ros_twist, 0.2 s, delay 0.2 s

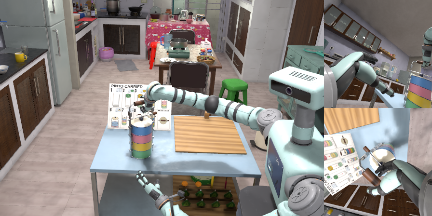R 651 -526 330, 62 -77 -17, -10 13 -99, 44, tips 13 11 105, 20 68 105, 5 68 105. L 560 -143 148, 30 -95 0, -79 -25 -56, 81, tips 13 10 103, 18 -89 104, 3 -90 105. Base. Camera 422 894 988, 8 -90 -43, -99 -10 3

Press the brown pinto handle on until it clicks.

right_twist: {linear: {x: -0.096, y: 0.114, z: 0.025}, angular: {x: 0.00, y: 0.00, z: 0.00}}
right_gripper: {position: 0.044}
right_thumb: {thumb_x: 0.000, thumb_y: 0.000, thumb_z: 0.000}
right_index: {index_x: 0.000, index_y: 0.000, index_z: 0.000}
right_middle: {middle_x: 0.000, middle_y: 0.000, middle_z: 0.000}
left_twist: {linear: {x: 0.000, y: 0.000, z: 0.000}, angular: {x: 0.00, y: 0.00, z: 0.00}}
left_gripper: {position: 0.081}
left_thumb: {thumb_x: 0.000, thumb_y: 0.000, thumb_z: 0.000}
left_index: {index_x: 0.000, index_y: 0.000, index_z: 0.000}
left_middle: {middle_x: 0.000, middle_y: 0.000, middle_z: 0.000}
cmd_vel: {linear: {x: 0.000, y: 0.000}, angular: {z: 0.00}}
